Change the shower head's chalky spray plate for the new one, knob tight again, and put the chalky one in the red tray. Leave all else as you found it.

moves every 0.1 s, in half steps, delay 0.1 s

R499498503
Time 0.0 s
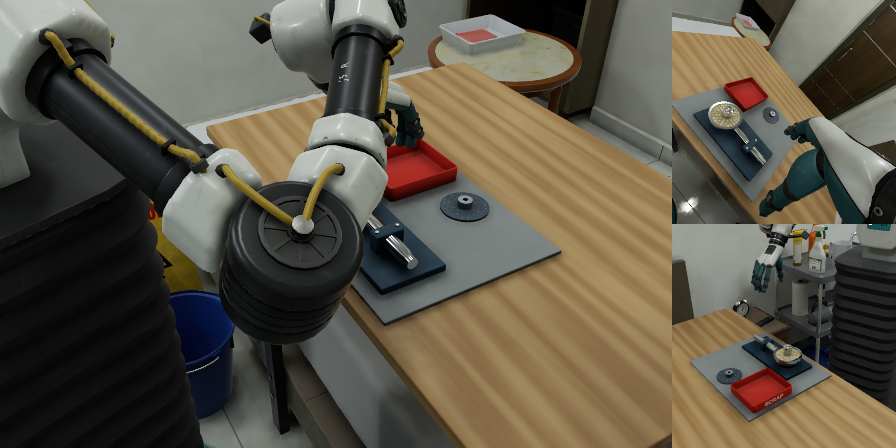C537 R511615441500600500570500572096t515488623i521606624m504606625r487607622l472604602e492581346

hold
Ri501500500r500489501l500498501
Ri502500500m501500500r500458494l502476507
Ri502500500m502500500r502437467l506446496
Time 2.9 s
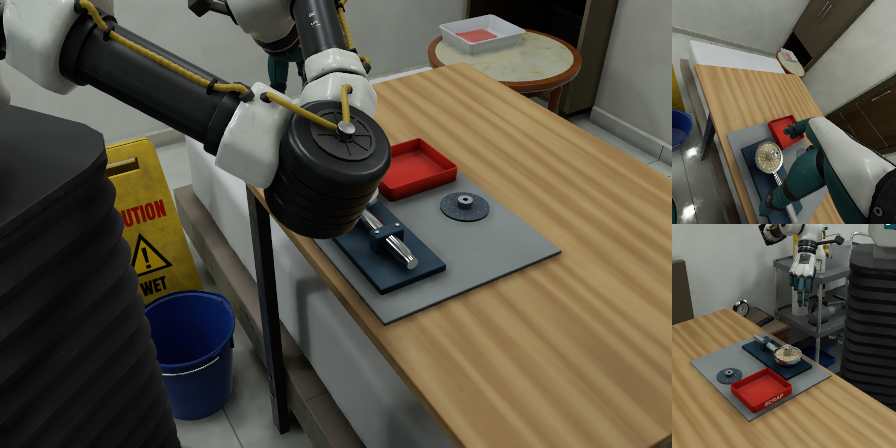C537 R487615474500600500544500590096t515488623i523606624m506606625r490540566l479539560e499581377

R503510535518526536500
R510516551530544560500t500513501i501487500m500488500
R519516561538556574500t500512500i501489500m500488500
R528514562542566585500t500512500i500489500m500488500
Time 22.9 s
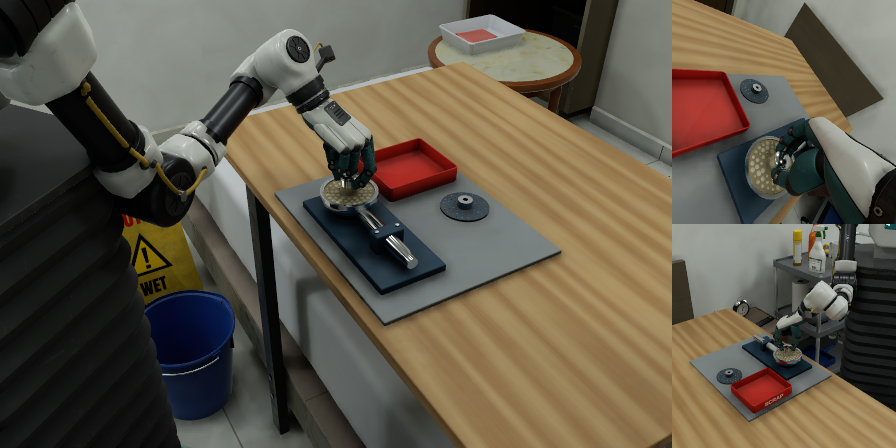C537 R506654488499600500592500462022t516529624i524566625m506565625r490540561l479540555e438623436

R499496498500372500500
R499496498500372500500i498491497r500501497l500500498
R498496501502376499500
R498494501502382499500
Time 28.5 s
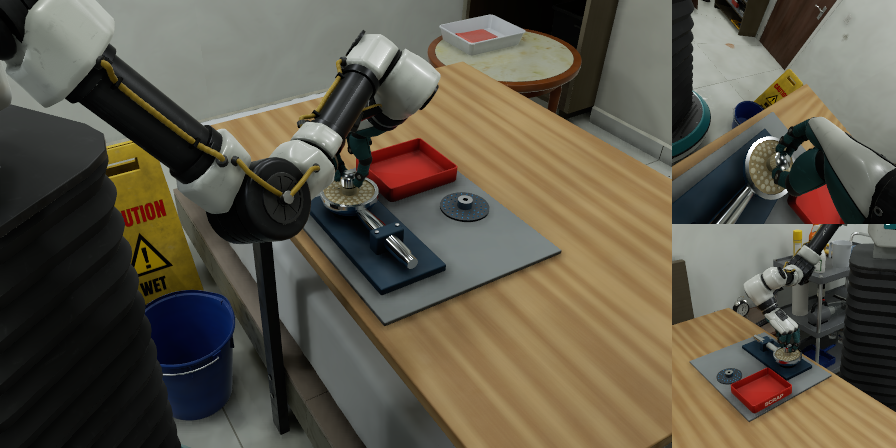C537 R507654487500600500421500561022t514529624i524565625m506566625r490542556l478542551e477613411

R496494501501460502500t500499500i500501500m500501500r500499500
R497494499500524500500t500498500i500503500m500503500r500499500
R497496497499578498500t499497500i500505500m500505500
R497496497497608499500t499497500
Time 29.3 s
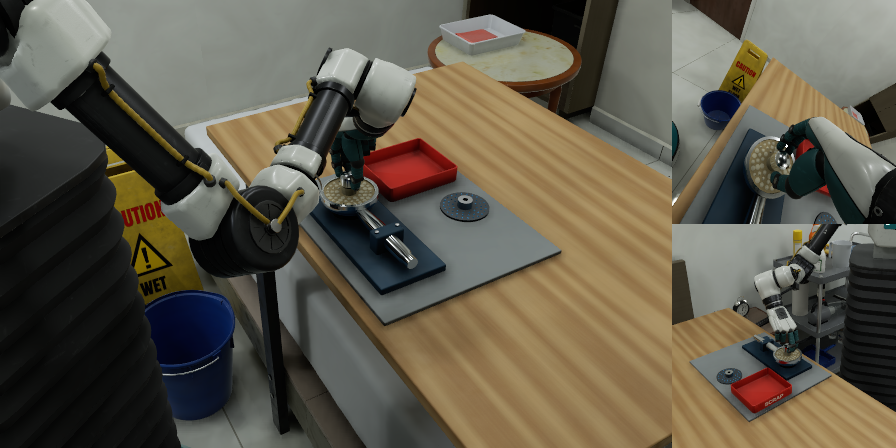C537 R506653487500600499465501594032t514523624i524570625m506571625r490542557l478541552e474616400

R496498501501614497500r500499506l500499503
R496498501499614498500l500500503
R498496501499610498500l500500502
R501496502499612498500r500500502
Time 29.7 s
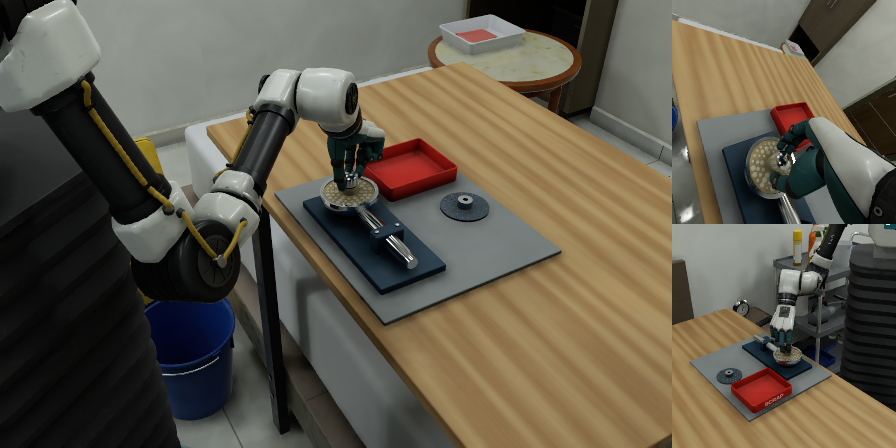C537 R506653487499600500542500591034t515523624i524571625m506572626r490540564l478540557e457625399

R501498502497614499500
R498498501497622499500r500500501l501500501
R496498501497626499500
R496498501497628497500
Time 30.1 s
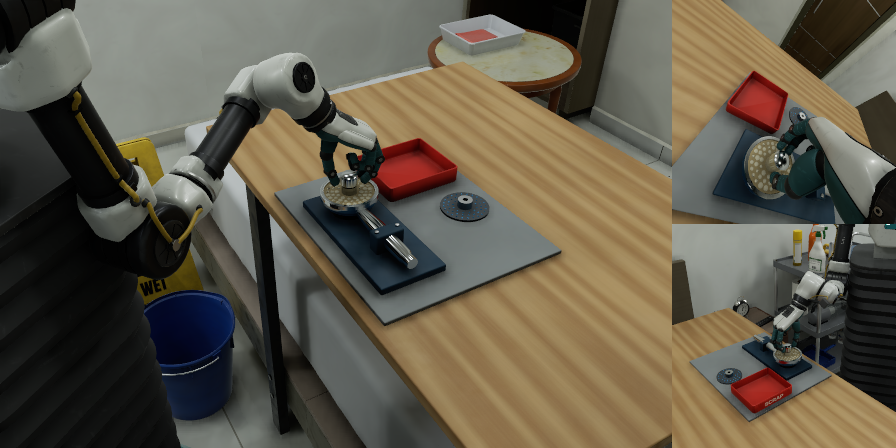C537 R506653487499600501597501523034t515523624i524571625m506572626r490540566l479540559e439629416

R499496503497628497500t500505500i500495500m500494500l500499501
R499494503497628499500
R498494501497602499500i499495500m500494500
R497494499497554499500t500504500i499499500
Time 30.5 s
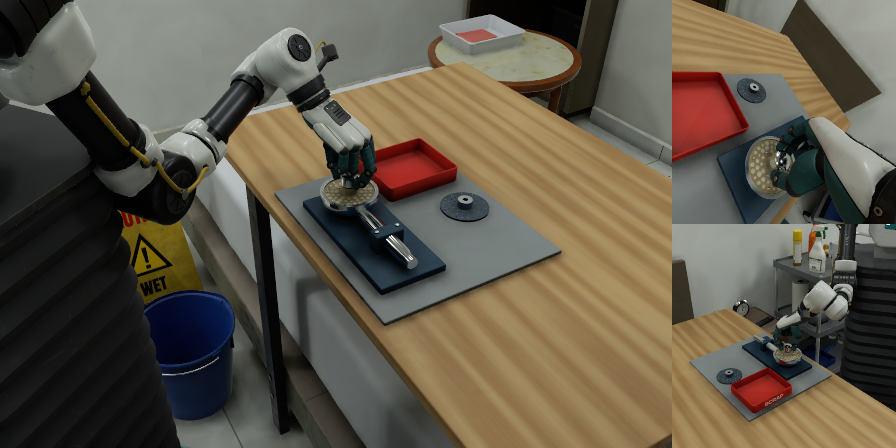C537 R506654488499600501580501441026t515526624i524567626m506567626r490540566l479539560e439623436

Rt500503499i499498499m500497498
Rt501510497i499495498m500494497r500500498l501501498
Rt502517495i499492498m500491496r500500497
R497496499500492500500t501518495i499491498m500491497l501500497
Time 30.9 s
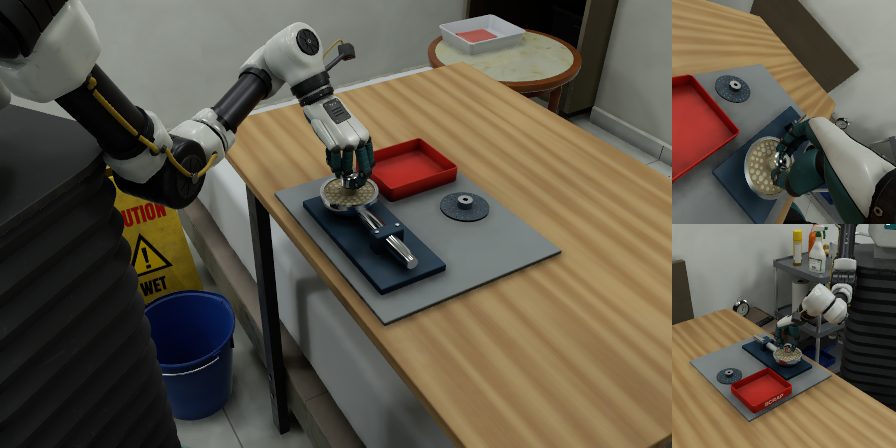C537 R506654488500600500571500430023t515528624i523566625m506566625r490540565l479539559e442620441

R497496499500450500500r500500497l501500497
R497496499500404500500r500500497
R497496499500378500500r500500497l500500498
R497496499502374499500r500500497l500500498
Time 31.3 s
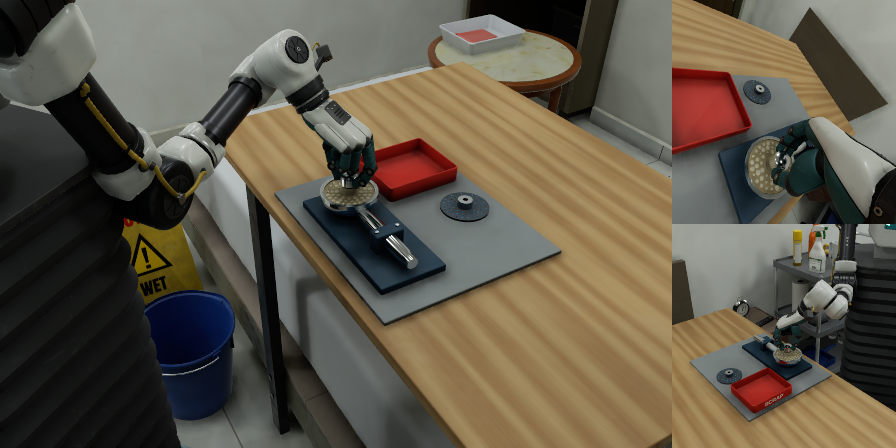C537 R506654488499600500590501456022t515528624i524566625m506565625r490540562l479540556e438623435

R497496499502372499500
R497496499501372497500r500501497l500501498
R498496501502376499500
R498494501502386499500
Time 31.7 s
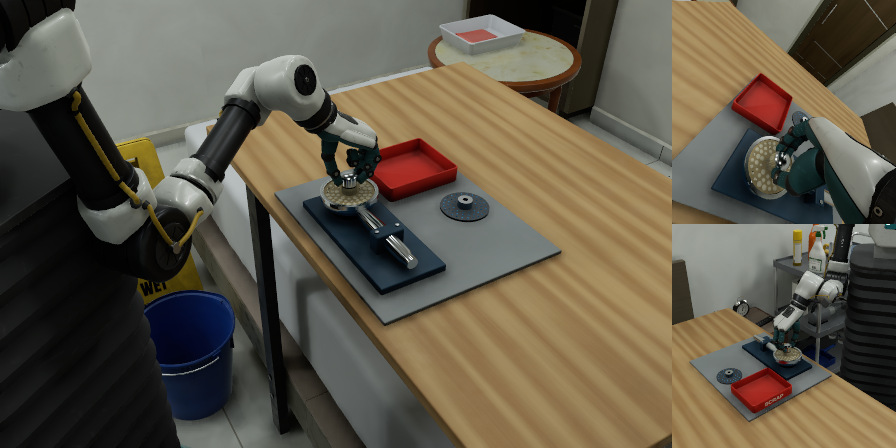C537 R506654487500600499585500552022t515528624i524566625m506565625r490540558l479540553e440629415

R498494501501390502500r500501499l500501499
R498496501501392502500
R498496501501392502500
R497494499501392502500r499501499l500501499
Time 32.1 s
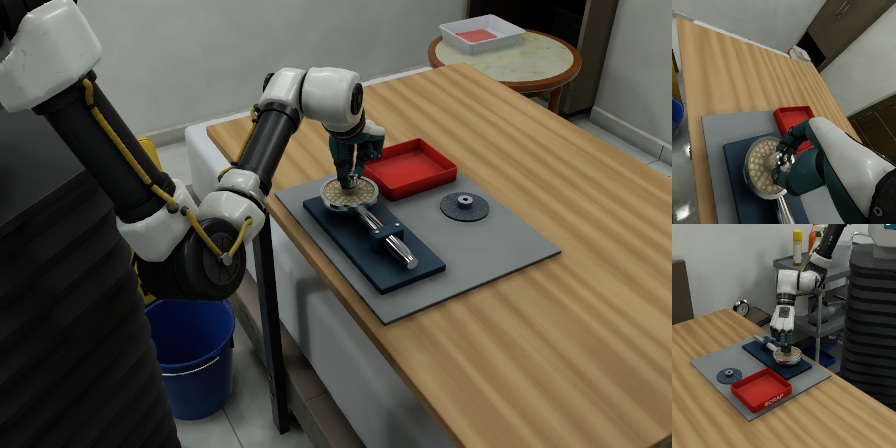C537 R506654487501600499525501597022t515528624i524566625m506565625r490541557l478541552e459625399

R497494499501390502500
R498494501501386502500
R498494501501384502500
R498494501501382502500
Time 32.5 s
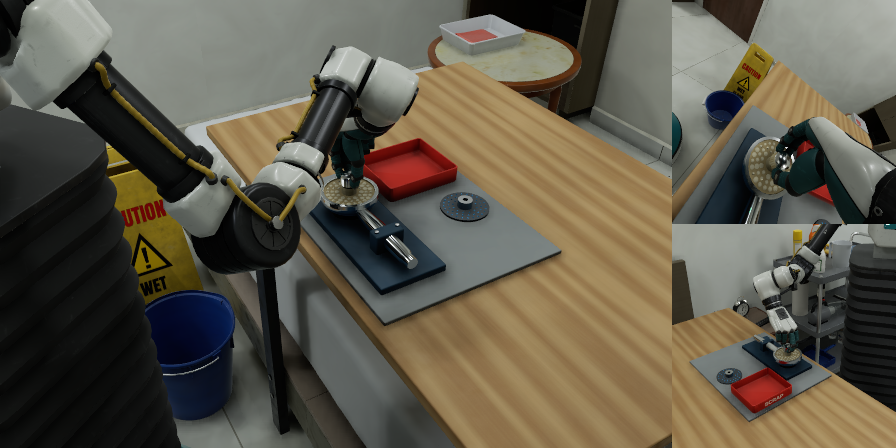C537 R507654487501600500450501587022t515529624i524566625m506565625r490542556l478542551e475616401

R498494501501382502500t501515495i499493498m500492497r500501500
R496494499501416502500t500507498i500497499m500496499
R496494499500466500500t500499500i500501500m500501500r500499500
R497494497499530498500t500498500i500503500m500503500r500499500
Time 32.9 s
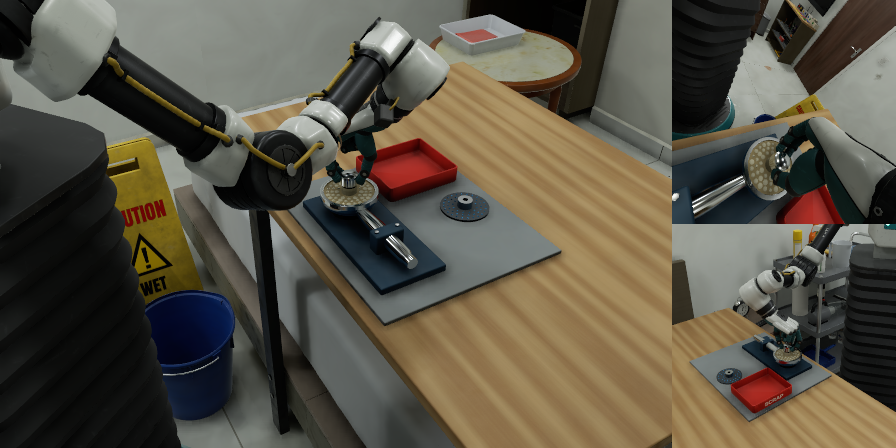C537 R506654488500600500408499539023t515528624i524565625m506565625r490543556l478542551e478610423

R499496496499582498500t500497500i500505500m500505500
R499496496500610500500t500497500m500505500
R497496499500616500500l500500501
R496498501500618500500r500498503l500499501
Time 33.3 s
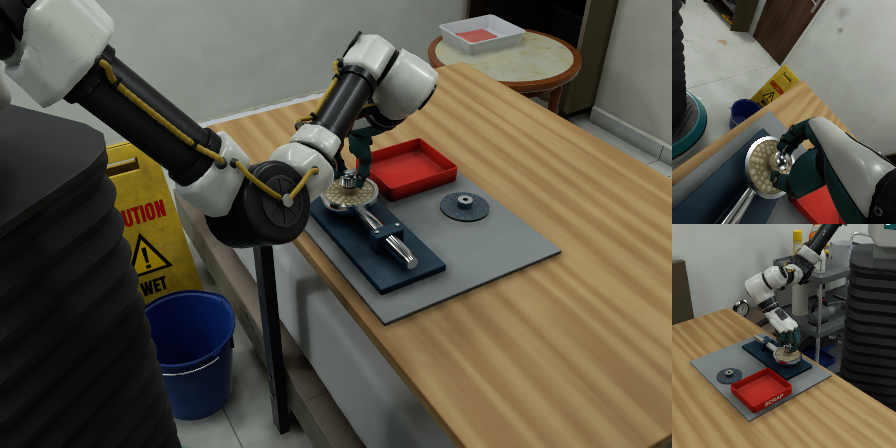C537 R507653487500600499440501580032t515524624i524570625m506570625r490542556l478542551e477613409

R494498502502616499500r500499506l501498505
R494496502502616499500r500499505l501498506
R497496503501614497500l500499504
R499496503501612497500r500500502l500500503
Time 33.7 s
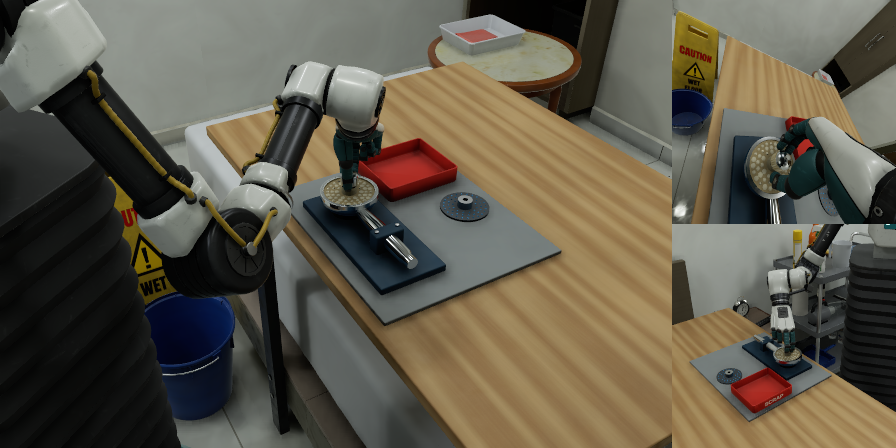C537 R506653487499600500516501599033t515523624i524571625m506571625r490540562l478540556e467620396

R498498501499612498500r500500502
R500498500499612498500r500500502
R499496503499616498500r500500502l501500501
R499496503497622499500r500500502
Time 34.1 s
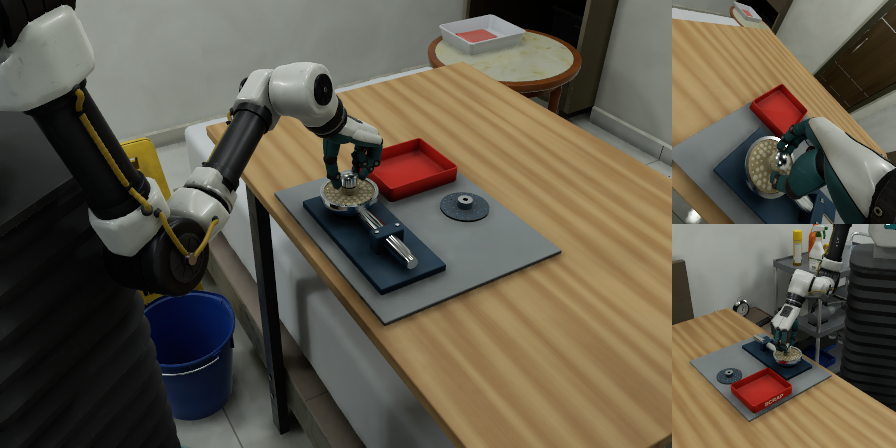C537 R506653487499600500574501567033t515523624i524571625m506571625r490540564l478540558e446629407

R499496503497626497500r500500502
R499496503497626497500t500501500m500499500l500499501
R499496503497628497500t500505500i500491500m500495500
R500496500497628499500
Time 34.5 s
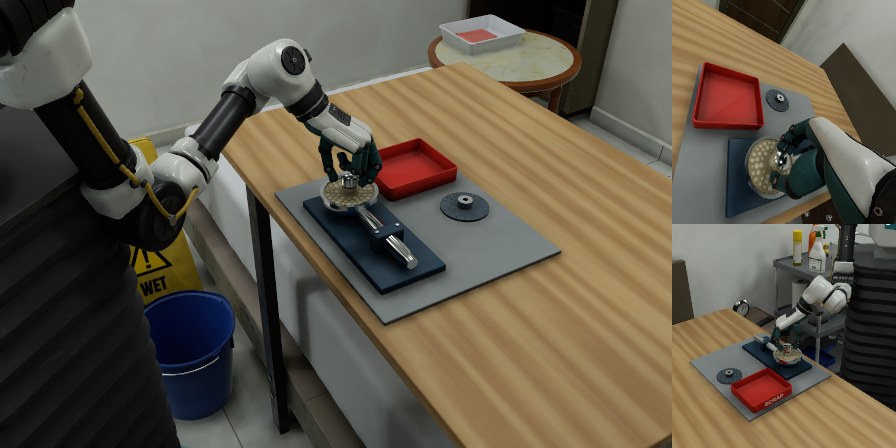C537 R506653488499600500597501478033t515523624i524571625m506571625r490540566l479539559e436627427

R499494498497598499500t500504500i500495500m500495500
R497494499497550499500t500504500i499501500m500495500
Rt501500500i499499500m500499500
R495494497t501507498i499494498m500497498r500500499l500500499
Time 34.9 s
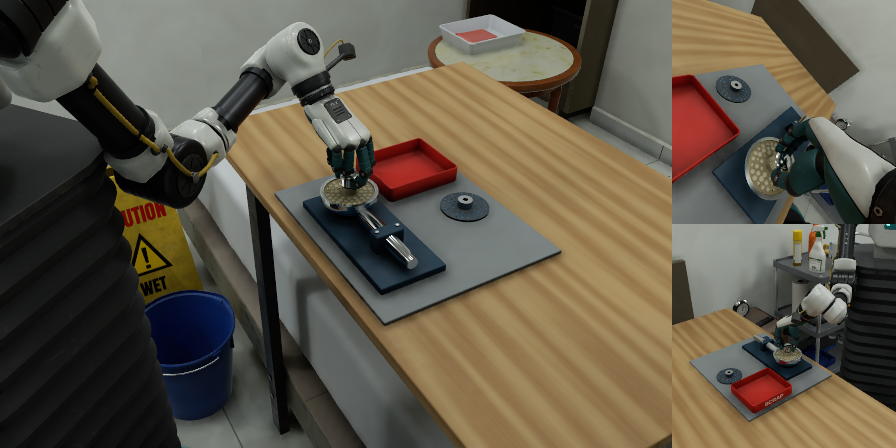C537 R506653488499600500572500430025t514526625i524566626m506566626r490540566l478539560e442620441

Rt502512496i499490497m500495497r500500497l501500497
R497496499500488500500t501513497m500495498
R498496501500444500500t501514496i498490497m500495498r500500497l501501497
R497496499502400499500t501512497i498492498m500496499r500500497l501501497
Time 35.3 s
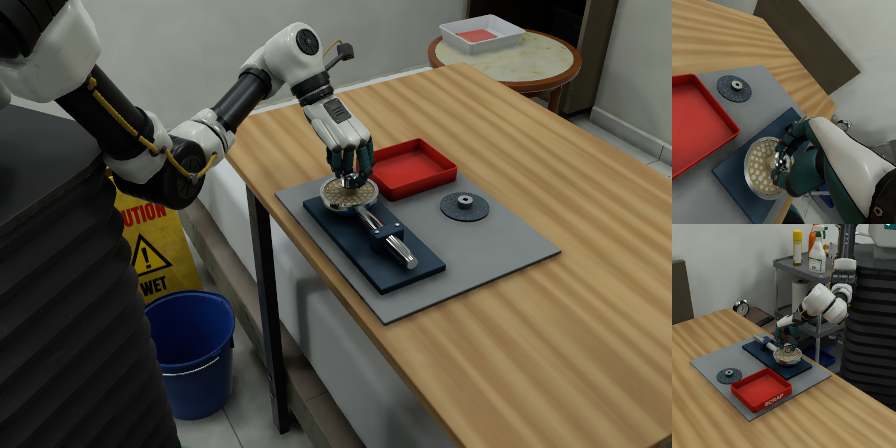C537 R506653488499600500576500435022t515528624i524565625m506565625r490540563l479539557e441620441

R497494499502378499500
R497496499502374499500t501513497i499491498m500495499r500500497l500500498
R497496499501372497500t500514496i499489497m500494498r500501497l500500498
R497496499502374499500t500516496l500500498
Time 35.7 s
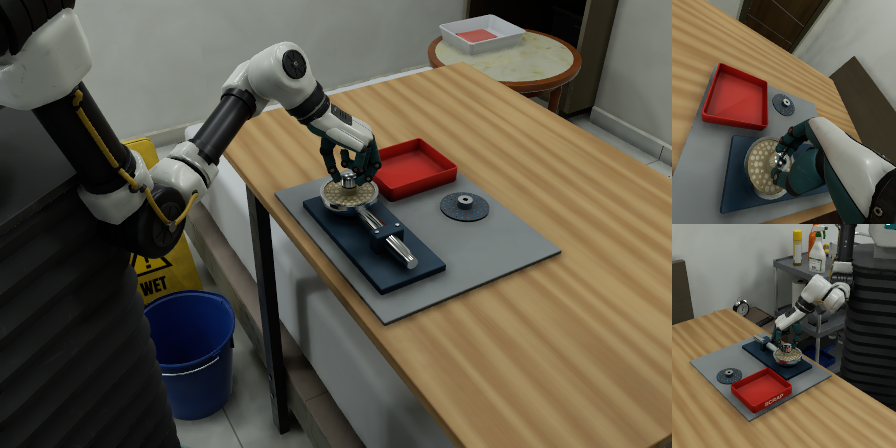C537 R506653487499600499599501512022t516528624i524565626m506565625r490540560l479540554e437627425

R498496501502378499500t500517495i498488497m500493497r500501498l500501498
R498494501502384499500r500501498
R497494499502388499500t500517495l500501499
R497496499501392502500
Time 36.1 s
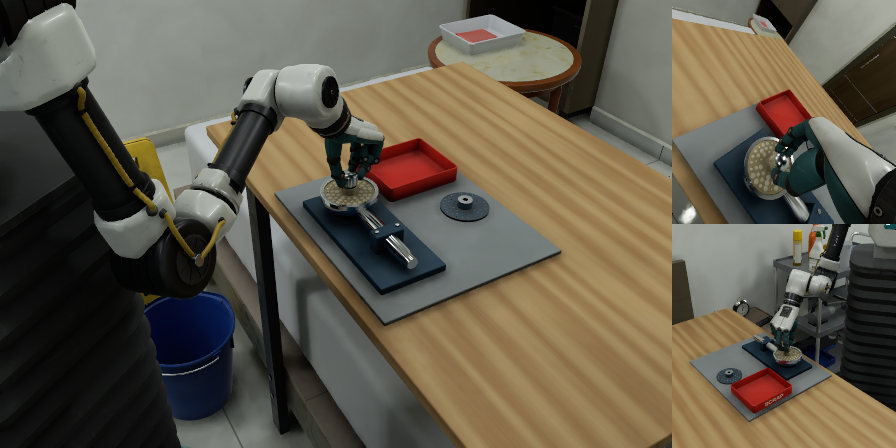C537 R506653487501600500557500582022t515528624i525565626m506565625r490541557l479541552e449628405

R497496499501392502500r499501499l500501499
R497494499501392502500
R497494499501390502500
R498494501499386503500
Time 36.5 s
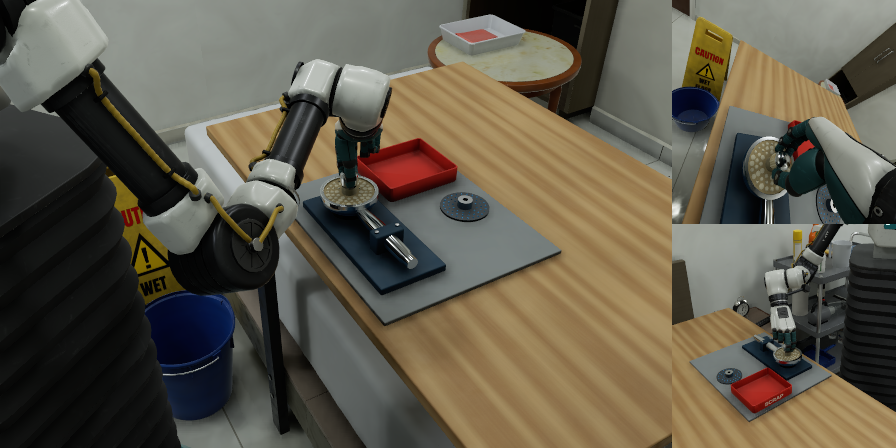C537 R506653487501600500486500599022t514528624i525565626m506565625r490542556l478542551e469619397

R498494501499384503500
R498494501501382502500
R497494499501382502500t501514496i498491497m500494498r500501500
R497494499501420502500t500506499i499496499m500497499
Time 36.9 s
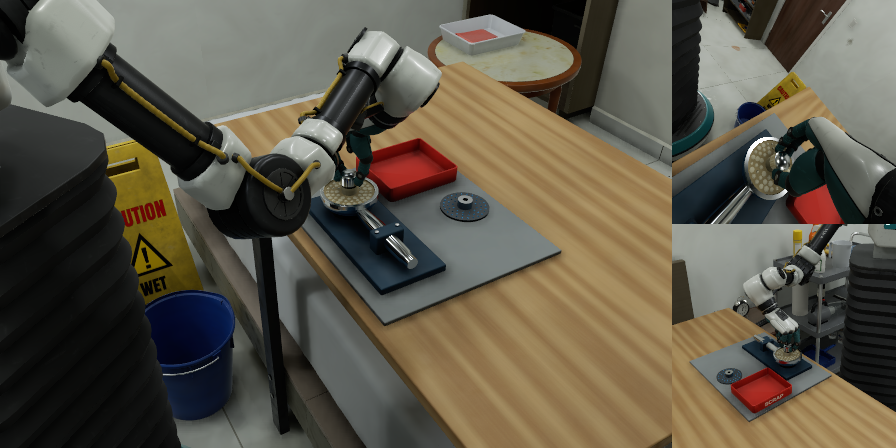C537 R506653488500600500418500558022t514528624i525564626m506565625r490542556l478542551e477613413

R497494499500472500500t500499500i500501500m500501500r500499500
R497494499499536498500t500498500i500503500m500503500r500499500
R499496496499586498500t500496500i500505500m500505500
R499496496500612500500t500495500i499507500m500506500r500500503l500499503
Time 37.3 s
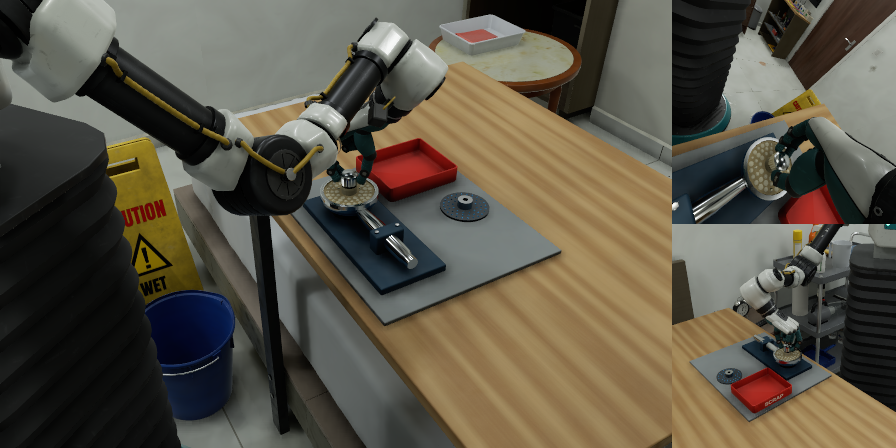C537 R507653488500600500415500552027t514525624i525567626m506567625r490542556l478542551e478611421

R497496497500618500500t501497500r500499504
R494496502502616499500i499502499m500501500l501498506
R495498504502616499500r500499506l500499503
R495498504502614499500i500499500l500500503
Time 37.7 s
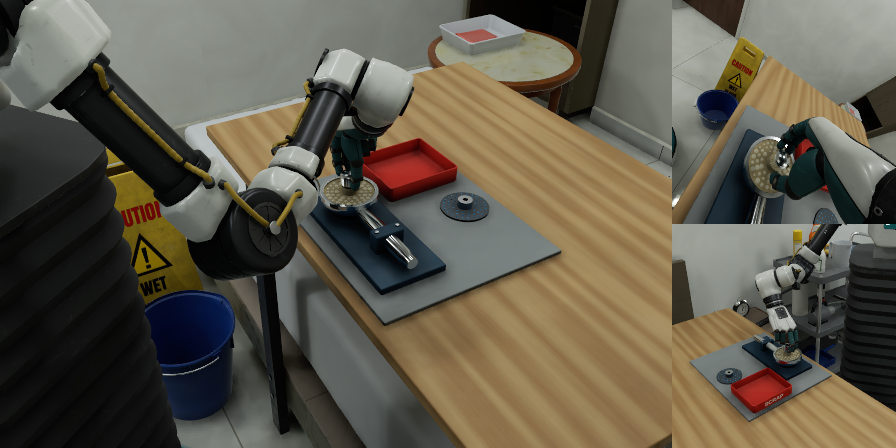C537 R507653487500600499469501595035t515522624i524572626m506572625r490541560l478541554e474616400

R496498501501614497500r500500504l500500502
R498496501499612498500r500500502
R498496501499612498500
R499496503499612498500r500500501l501500501
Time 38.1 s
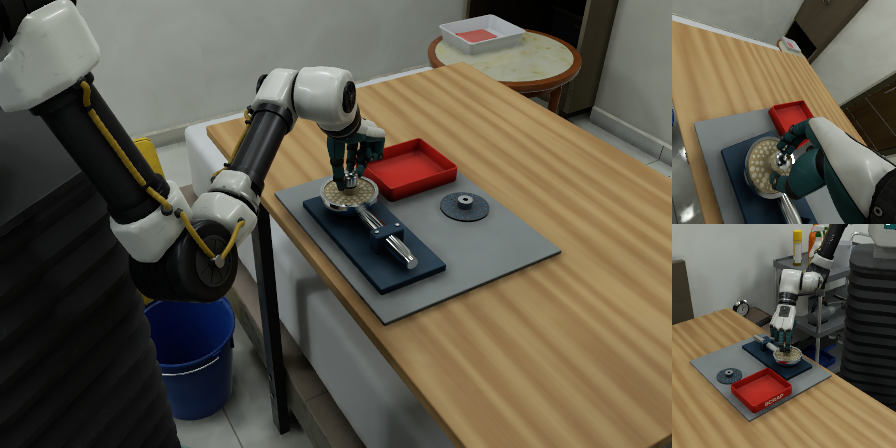C537 R506653487499600500553500585035t515522624i524572626m506571625r490540565l478540558e456626400

R499498503499616498500
R499498503497622499500
R496498501497626499500l500499501
R497496503497628499500t500502500i500496499m500499500
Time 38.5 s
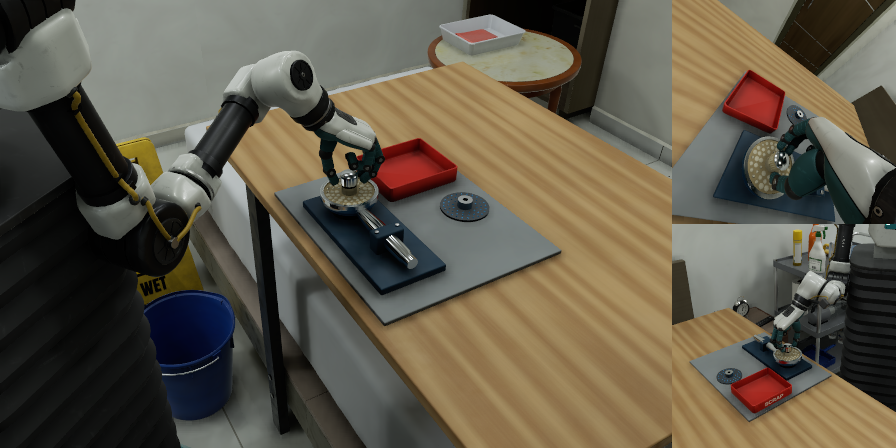C537 R506653487499600500598501519035t515522624i524572626m506571625r490540566l479540559e439629417

R499496503497628499500t500510500i500494499m500490500
R500496500497626499500t500510500i500494500
R497494499497592497500t500504500m500496500
R497494499497544499500t501504499i499500500
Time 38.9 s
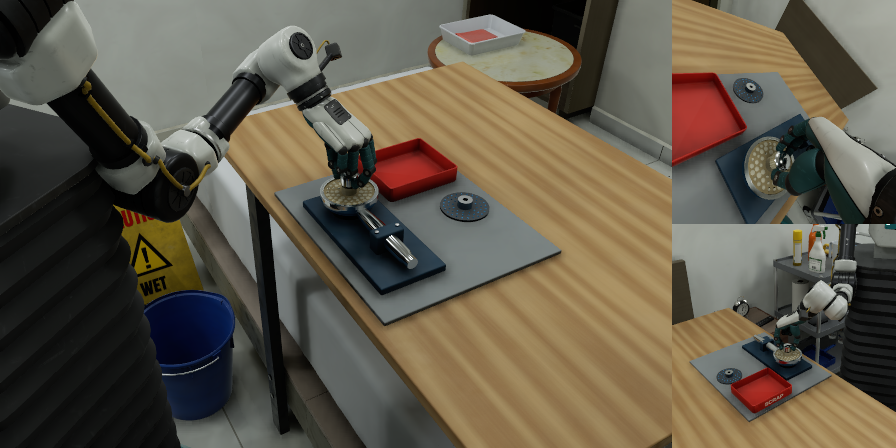C537 R506653488499600501583501445025t514527625i524567625m506566626r490540566l478539560e440622437

Rt502511497i499497499m500495498r500500498l501500498
Rt503518494i499493497m500491496r500500497
Rt503518494l501501497
R497494499499488498500t502519494i499491498m500490496r500500497
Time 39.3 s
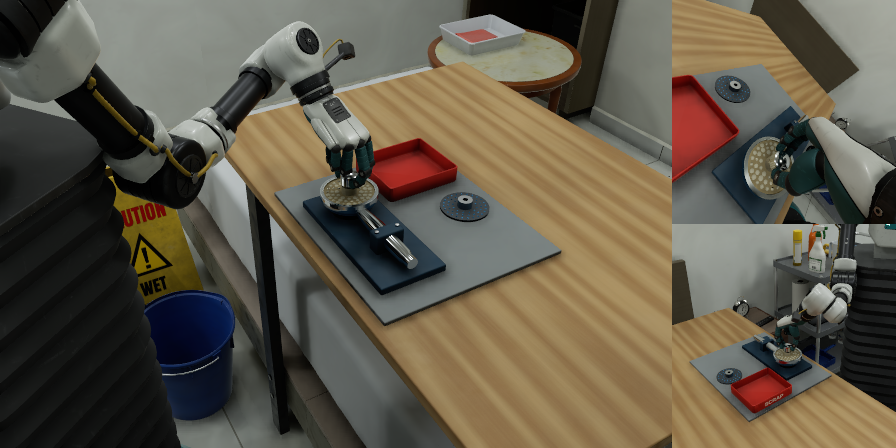C537 R506653488500600500571500430023t515528624i524566625m506566626r490540564l479539558e442620441

R498494501500448500500r500500497l501500498
R498492501500410500500r500500497l500500498
R497492499502392499500r500500497l500500498
R497492499502388499500
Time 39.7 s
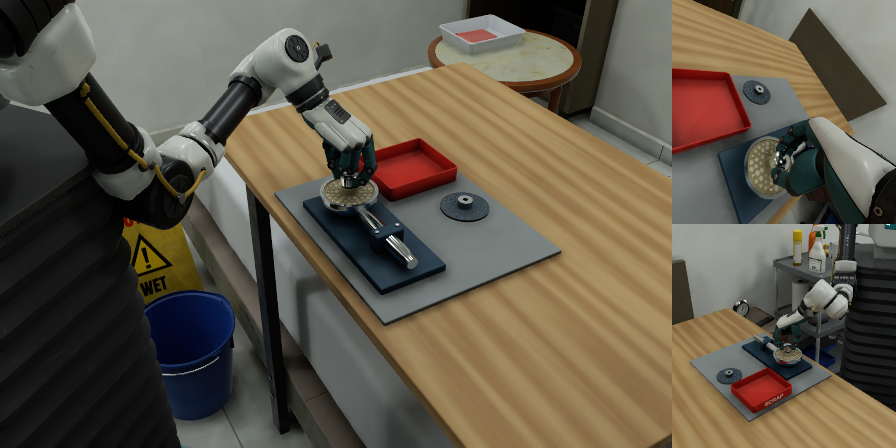C537 R506653488499600500594501465022t516528624i524566625m506565625r490540561l479540555e438623435

R498492501502386499500r500501497l500501498
R498492501501388497500
R498492501501386497500
R498492501500388500500r500501498l500501498
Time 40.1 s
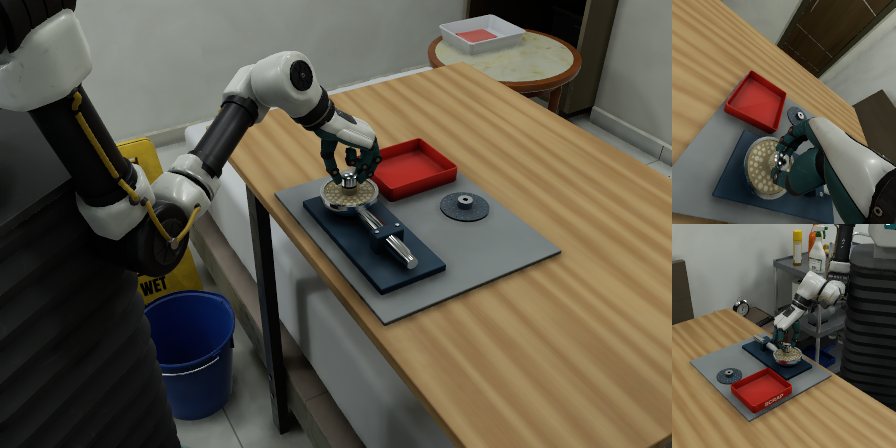C537 R506653487500600500591500541022t516528624i524566625m506565625r490541558l478541553e438629417

R498490501500390500500
R497494499501390502500
R497498499501392502500t500518495r499502499
R497498499501394502500
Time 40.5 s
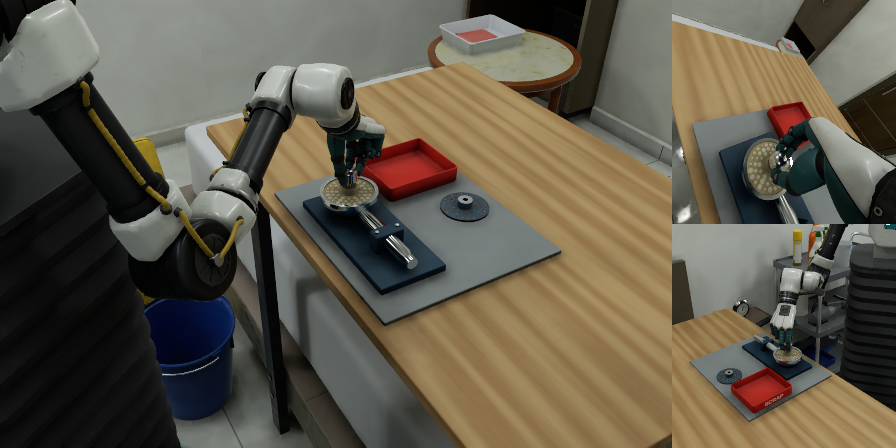C537 R506652487501600500536500593022t516528624i524566625m506565625r490542556l478542551e456626400

R497498499501392502500
R499498498499392503500
R500496500499404503500
R498494501501424502500
